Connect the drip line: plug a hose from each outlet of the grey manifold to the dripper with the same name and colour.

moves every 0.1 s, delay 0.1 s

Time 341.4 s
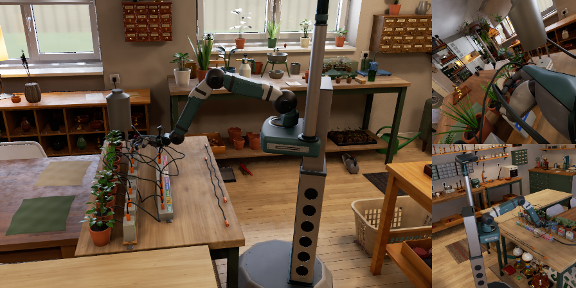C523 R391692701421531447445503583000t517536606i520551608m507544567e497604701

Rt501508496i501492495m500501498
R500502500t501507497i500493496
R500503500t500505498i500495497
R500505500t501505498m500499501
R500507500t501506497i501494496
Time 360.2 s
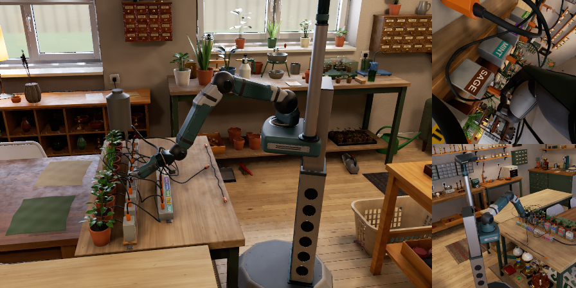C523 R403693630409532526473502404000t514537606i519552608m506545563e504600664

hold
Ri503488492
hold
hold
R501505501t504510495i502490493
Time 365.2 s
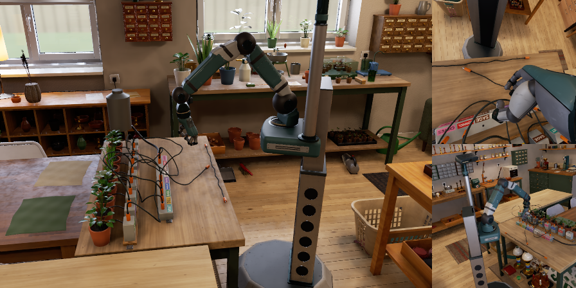C523 R463675682467585541569552450018t517523606i517570607m506544574e528562684

R540523542499500479500
R536532538498500479500
R529541531496499479500
R518550519496497481500
R508553509496496484500
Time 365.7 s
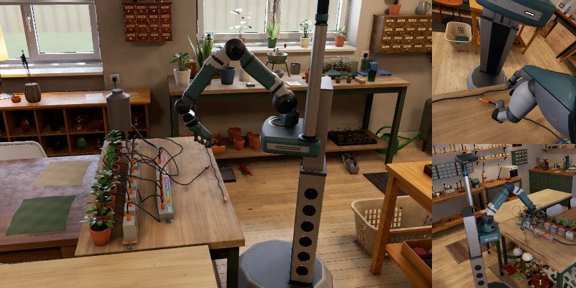C523 R483694703502593537585518451018t517523606i517570607m506544574e513574695

R503549503496496488500
R501543501497496490500
R500536501497497492500
R500530501497497494500
R500522501498498496500
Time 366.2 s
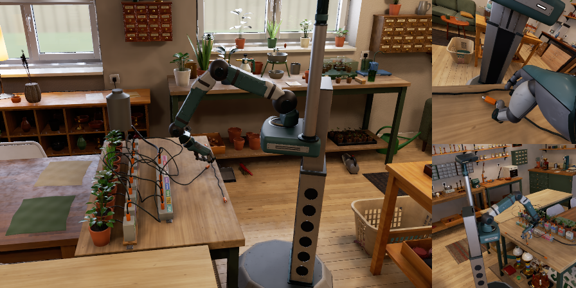C523 R484715704517593532590499456018t517523606i517570607m506544574e501593696

R500515501499499497500
R500508500
hold
hold
hold
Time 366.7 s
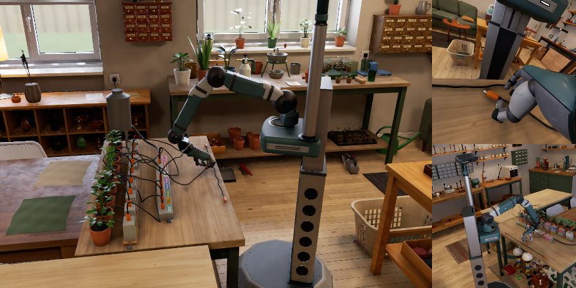C523 R485720704520593531590495457018t517523606i517570607m506544574e498601696

hold
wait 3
R500508500t501505500i501495500
R500515501
R500513501499500500500
R501507501t500502500i500495500
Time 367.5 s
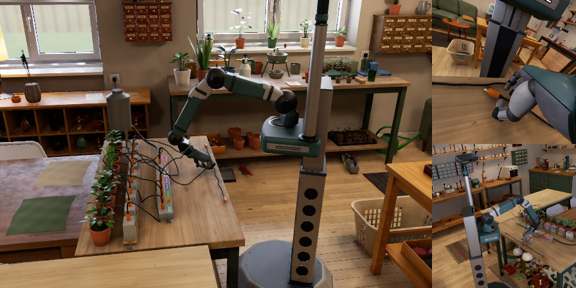C523 R485723704520593531590495457014t518527607i518567607m506544574e497604696

hold
R500501500500500500500t500502500i500495500
Rt500503500i501495500
Ri501495500
Rt499503500i500495500
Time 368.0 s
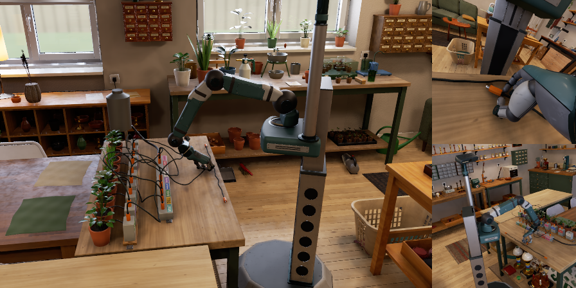C523 R485725704519593531590495457006t518531606i518560608m506544574e496605696

Rt499503500i500495500
Rt500504500i501495500
Rt500504500i501495500
Rt500502499i500497499
Rt501509495i502491494m500500497
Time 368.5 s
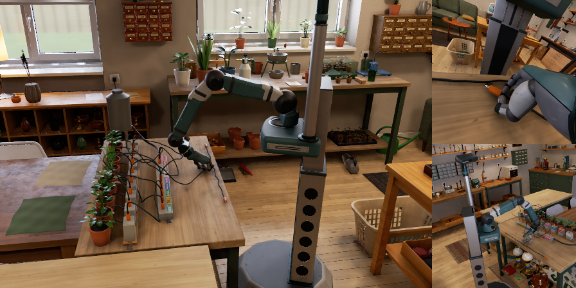C523 R485725704519593531590495457000t518534606i519554608m506544574e496605696

Rt502515491i503486490
Rt501511495i501490494m500500497
Rt501507497i499493496m500500497
Ri501493496m500500497
Rm500500497
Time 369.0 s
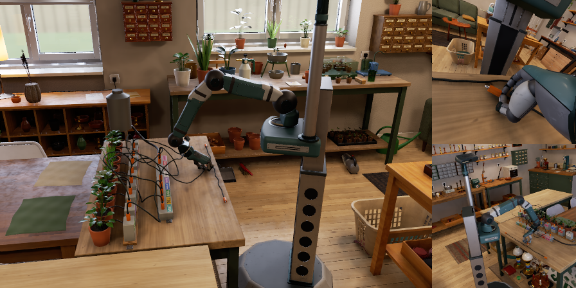C523 R485725704520593531590495457000t517536606i520552608m507544570e496605696

Rt501508496m500500497
hold
Rm500500497
R500498500500500501500
R500492499501501503500m500500497
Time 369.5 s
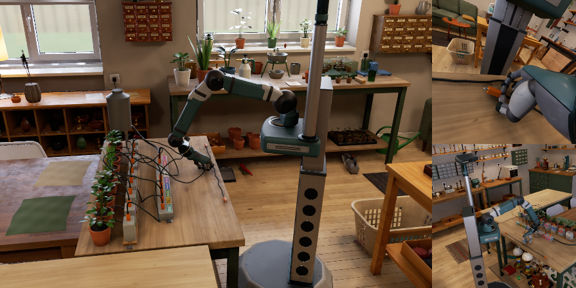C523 R485725704519593531590496457000t517536606i522552608m507544565e496605696

R499483499502502505500
R498471499504504509500
R498461499505505513500
R497451498506507516500
R496443498506508518500t501509496i498492495m500501499
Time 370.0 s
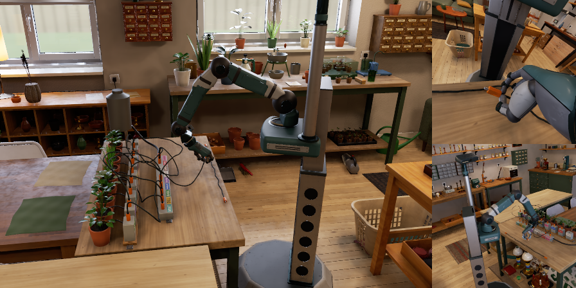C523 R483708703504593537586516451000t517536606i522552608m507544563e506584695

R495439498506509520500t502510495i499490494
R494439498505510522500t502512494i498490494m500501500
R489441497504512524500t503514493i498489493
R482444495503513525500t504515491i502485490
R476451494502513525500t504517490i503484488
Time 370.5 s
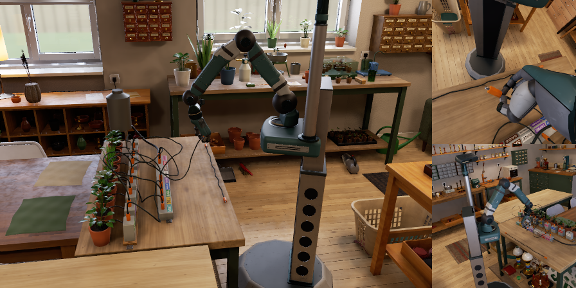C523 R477677702474585546560552439000t515537606i519552608m507545563e534557694

R471457493500513526500t504514493i503487492
R468460493498513527500t503510496i502491495m500500499
R468462492497513527500t503508496i501492495
R468467492495513526500t503510495i502491494
R468473492494513526500t503510495
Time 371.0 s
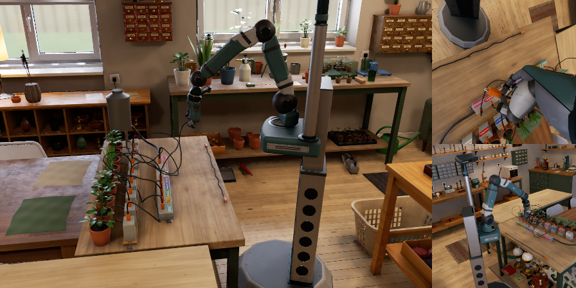C523 R461657699451570553518567428000t516536606i522551608m507545562e549550694

R469482493492512526500t503512494i499490493m500500501
R469489493491512527500t503513493i501488492
R469496492490511527500t504515492i503486491
R469501492489510526500t504516491i503485490
R469503492488509526500t505518489i504484488
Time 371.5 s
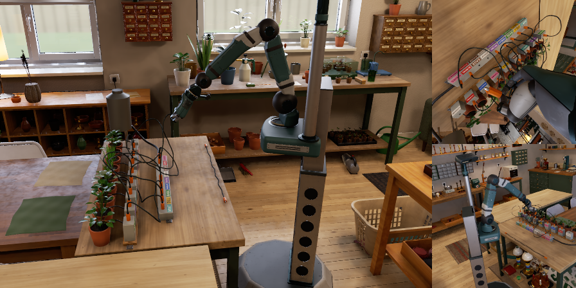C523 R442649695433550556468549419000t515536606i519552608m507545563e551549693

R469506492487508526500
R470512492486507526500
R471521493486505525500
R477539494488504520500
R484555495492502514500
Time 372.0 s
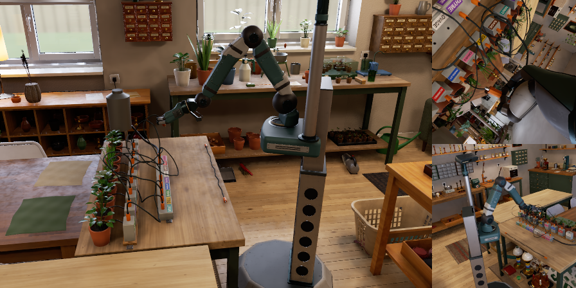C523 R428654692423533554446511417000t515537606i519551608m507545563e536556692

R492561497496501508500
R497560498498500505500
R500553499499500503500
R500548499t504514492i503487491m500500499
R500541499499500501500t504510495i502491494
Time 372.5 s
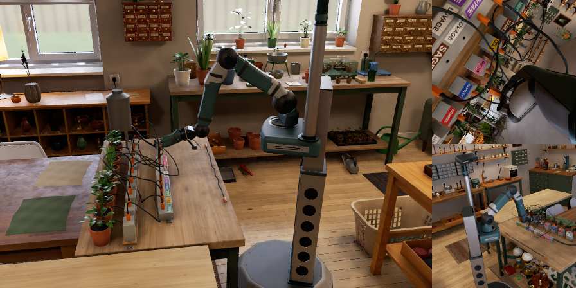C523 R424683691420528554444499417000t515537606i519551608m507545563e510579690

R500536499t504509496i502492495
R499530500499500501500
R499524500
R500518500
R500513499
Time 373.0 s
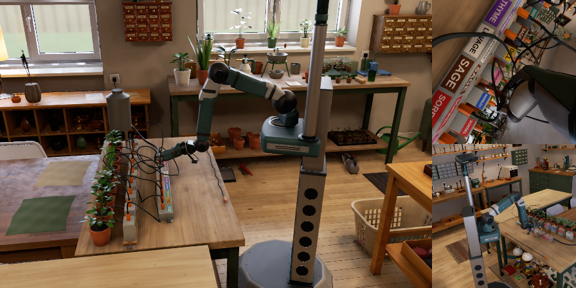C523 R424700691420527553444497417000t515536606i519552608m507545562e500596689

R500508499
R500502500500500501500
hold
hold
hold
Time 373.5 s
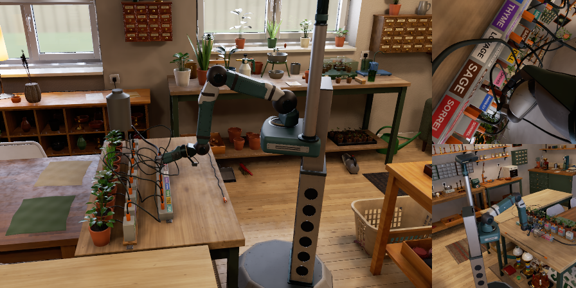C523 R424702691420526553444497417000t515536606i519552608m507545562e499599689

R499501499498500501500
R499502499496501502500
R498503500494501503500
R498503500493501503500
R498502500494501503500
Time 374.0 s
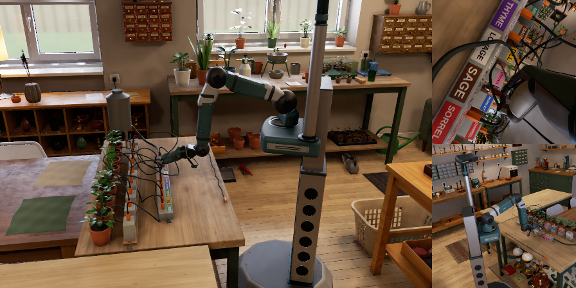C523 R423703691420528553443490418000t515536606i519552608m507545562e498600689

R499502500495501503500
hold
R500502500
R500503500
R500504500
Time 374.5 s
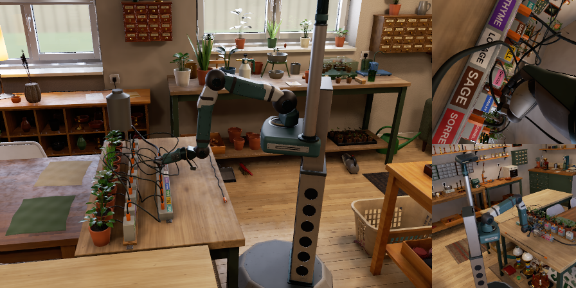C523 R423704691419528552443483420000t515536606i519552608m507545562e497603689

R500505500
R500505500
Rt504510495i502491494m500500501
Rt504512494i502489493
Rt504513493i503488492
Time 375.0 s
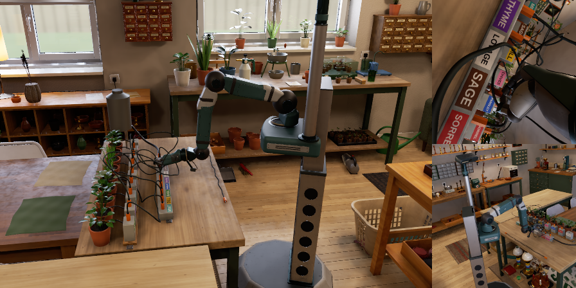C523 R423706691419528552443483420000t515536606i519552608m507545562e496605689

Rt504515492i503486490
R501502499t504516491i503485489
R503502499500500499500
R505502498500500497500t504514492i503486490
R506502498501499496500i503487491
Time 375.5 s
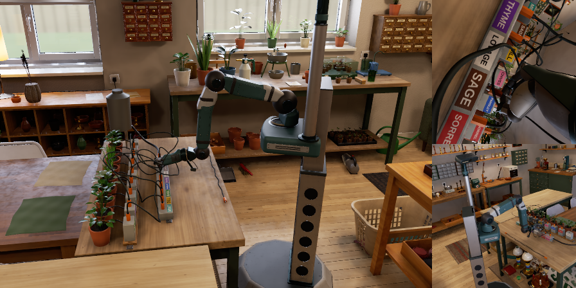C523 R423705691419529552443484420000t515537606i519552608m507545563e497604689

R507503498501499496500
R506506499t504513493
R504509500i503488492
R503512501500500499500
R503515501
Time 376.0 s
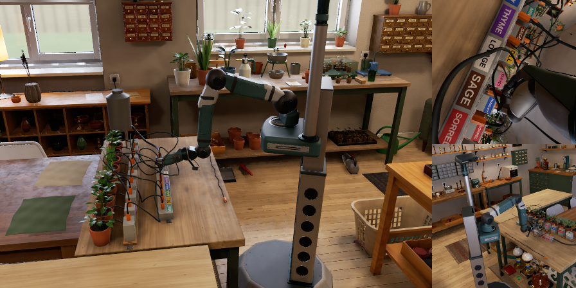C523 R425706690420531552443486419000t515537607i519553609m507545563e497602689

R503515501t505512493
R503516501
R504516501
hold
R502513500
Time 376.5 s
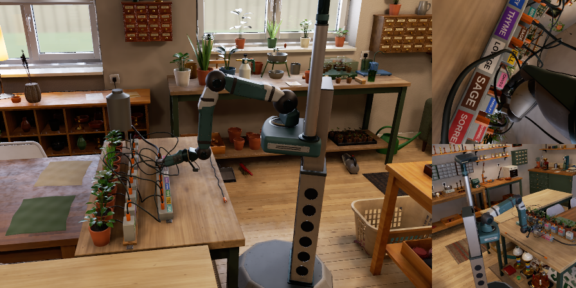C523 R425707690420530552443486419000t514538607i519553609m507545563e497604689

hold
R502511500i503487492
R500504500t504505496i502494495m500500502
R499496499t503496500i499507498m500499504
R503493496t502489499i498516499m500497509
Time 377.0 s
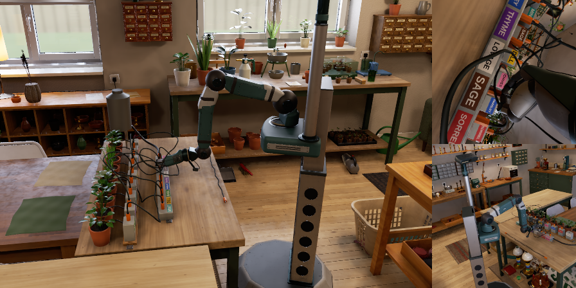C523 R425707690420532552443487419000t515537606i520553608m507545564e497604689

R509492493500498500500t501487500i497517500m500498508
R515491490500498500500t500487501m500500506
R516487489500497500500t500494500i499504500m500501504
R511475492t500499500
R504463497
